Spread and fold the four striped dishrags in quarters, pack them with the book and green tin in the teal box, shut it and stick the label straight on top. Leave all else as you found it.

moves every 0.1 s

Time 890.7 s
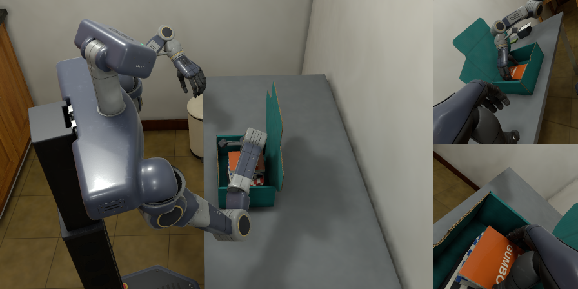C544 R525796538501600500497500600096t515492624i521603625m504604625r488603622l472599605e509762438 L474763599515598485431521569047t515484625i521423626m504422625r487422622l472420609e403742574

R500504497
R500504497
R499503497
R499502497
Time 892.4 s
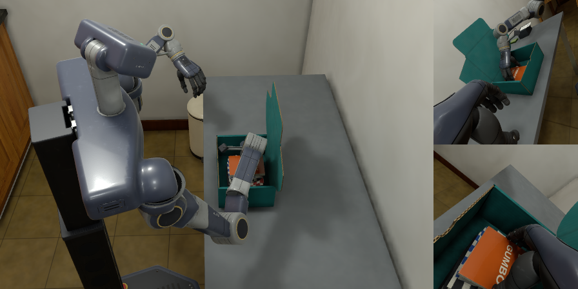C544 R525800536500600500498500600096t515492624i521603625m504604625r488603622l472599605e508764437 L474763599515598485431521569047t515484625i521423626m504422625r487422622l472420609e403742574

hold
hold
R499500499m499496500r501493502
hold
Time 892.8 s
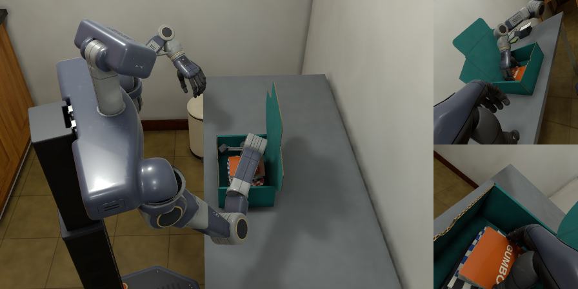C544 R526801536500600500498500600096t515492624i521603625m503603625r488603622l472599605e508764437 L474763599515598485431521569047t515484625i521423626m504422625r487422622l472420609e403742574

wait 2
Rr500494501
hold
Rt500515503i500491502m500497500r500496501
Rt500504501i500497501m500499500r500499500
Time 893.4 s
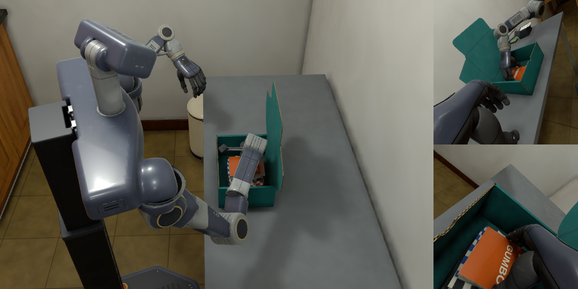C544 R525801536500600500498500600096t515491624i520603625m503603625r488603622l472599605e508764437 L474763599515598485431521569047t515484625i521423626m504422625r487422622l472420609e403742574

Rt500499500i500501500m500501500r500501500l500501500
Rt500499499i500502499m500503500r500503500l500502499
Rt500498499i500503499m500504499r500504499l500503499
Rt500497499i500504499m500504499l500503498
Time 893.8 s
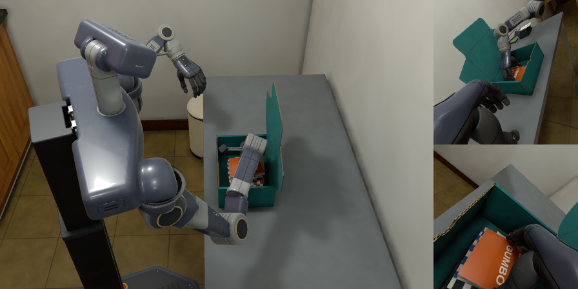C544 R525801536500600500498500600096t515489623i520605624m503607625r488607622l472601604e508764437 L474763599515598485431521569047t515484625i521423626m504422625r487422622l472420609e403742574

Rm500502499r500500499
Rm500500501r500499500l500503498
Rt500499500m501499501r500500501
Ri500501500r500501500l500503499
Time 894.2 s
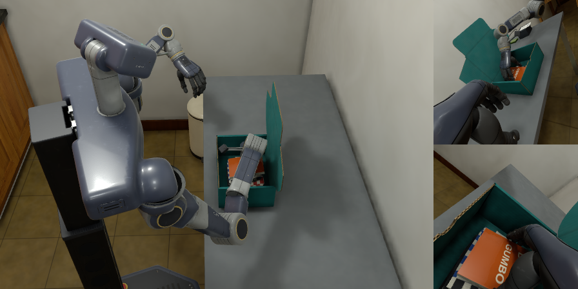C544 R526801536500600500498500600096t515487623i520606624m503608625r488607622l472604602e508764437 L474763599515598485431521569047t515484625i521423626m504422625r487422622l472420609e403742574

Rt500496498i501505497m501504498r500505497l500505497
hold
R500497498m500503498
R500494497
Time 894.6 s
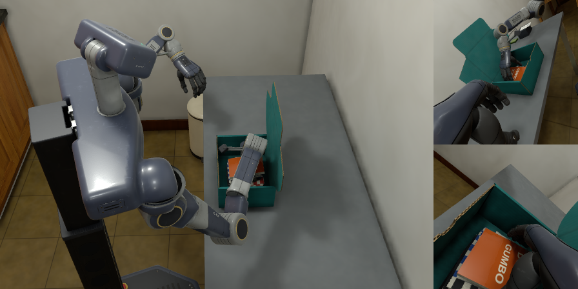C544 R526800536500600500498500600096t515483621i521611621m504611623r488611619l472608599e508764437 L474763599515598485431521569047t515484625i521423626m504422625r487422622l472420609e403742574

R499491497
R499487498
R499481498
R499473497
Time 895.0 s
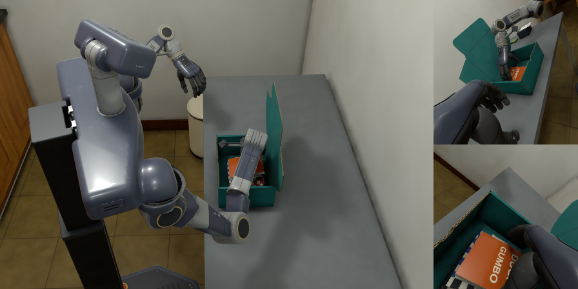C544 R525794535500600500498500600096t515483621i521611621m504611623r488611619l472609599e509763437 L474763599515598485431521569047t515484625i521423626m504422625r487422622l472420609e403742574

R498468496t500502501i500499501r500498502l500498501
R498466495t500507502i500498501m500498500e511490503
R498469494t500502500i500497501m500498501
R499482495t500506502i500497501
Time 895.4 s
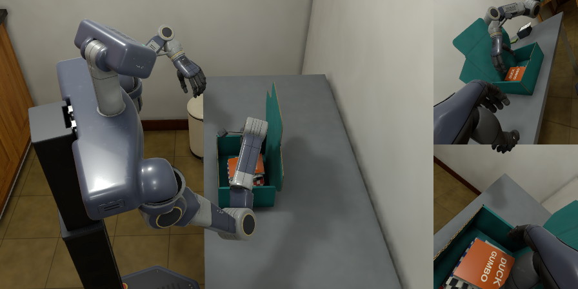C544 R525780534500600500498500600096t515487622i521609622m504610623r488610620l472607600e513760438 L474763599515598485431521569047t515484625i521423626m504422625r487422622l472420609e403743574

R499494498t500511503i500495502m500497501
Rt500520504i499491503m500495501
Rt500494498i500503499m500501500
R499499498t500489497i500503499m500501500
